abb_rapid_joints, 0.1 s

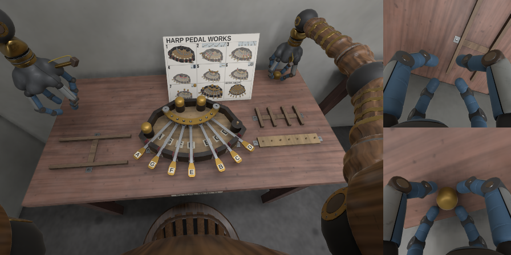R joints 45 78 -86 49 79 -85 -22, 834 -539 26, 0 0 -100, 91 42 0, 56, tips 0 -38 179, 38 0 179, 0 38 179, -38 1 179. L joints 77 111 -99 120 -76 72 -76, 553 421 199, 0 0 -100, -43 -90 0, 53, tips 0 36 179, 36 0 178, 0 -36 179, -36 0 179. Torso joints 289. Base. Head -4 58. Camera 105 -5 699, 52 -4 -85, -8 -100 0
T_ROB_R: MoveAbsJ [45.4,78.1,-86.4,48.7,78.8,-84.5,-21.6], vmax, fine, tool0;
T_ROB_R: g_MoveTo 56.2;
T_ROB_R: Set_thumb [0.0,-38.3,178.7];
T_ROB_R: Set_index [38.0,-0.2,178.5];
T_ROB_R: Set_middle [0.0,37.5,179.0];
T_ROB_R: Set_ring [-38.1,0.5,179.0];
T_ROB_L: MoveAbsJ [77.0,111.0,-99.0,120.1,-75.7,71.8,-76.0], vmax, fine, tool0;
T_ROB_L: g_MoveTo 53.1;
T_ROB_L: Set_thumb [0.0,36.4,178.8];
T_ROB_L: Set_index [35.7,0.1,178.4];
T_ROB_L: Set_middle [0.2,-36.3,178.8];
T_ROB_L: Set_ring [-36.2,0.3,178.9];
Set_torso [289.1];
Set_base [0.0,0.0,0.0];
Set_head [-4.4,58.1];

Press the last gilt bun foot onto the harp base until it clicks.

T_ROB_R: g_MoveTo 48.2;
T_ROB_R: Set_thumb [0.0,-33.3,178.7];
T_ROB_R: Set_index [34.0,-0.2,178.5];
T_ROB_R: Set_middle [0.0,32.5,179.0];
T_ROB_R: Set_ring [-33.1,-0.5,179.0];
T_ROB_L: g_MoveTo 52.5;
T_ROB_L: Set_thumb [0.0,35.7,178.3];
T_ROB_L: Set_index [36.9,0.1,178.7];
T_ROB_L: Set_middle [0.2,-36.4,178.2];
T_ROB_L: Set_ring [-36.8,0.3,178.1];
